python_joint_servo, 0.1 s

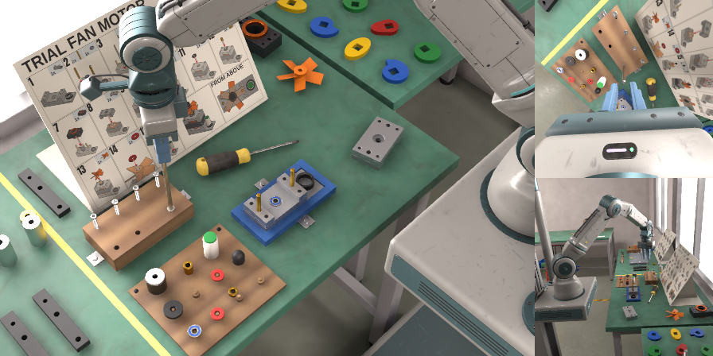R joints -23 42 27 83 -20 59 -6, 509 376 198, 0 1 -100, 86 -51 0, 21. Torso joints 556. Base. Camera -168 802 1117, 45 -43 -78, -69 -72 0
arm.servo_j([-0.398, 0.728, 0.464, 1.456, -0.349, 1.033, -0.100])
arm.gripper.move(0.021)
torso.move(0.556)
base.move(0.000, 0.000, 0.000)

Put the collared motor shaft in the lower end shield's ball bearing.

arm.servo_j([-0.404, 0.750, 0.455, 1.470, -0.359, 0.998, -0.093])
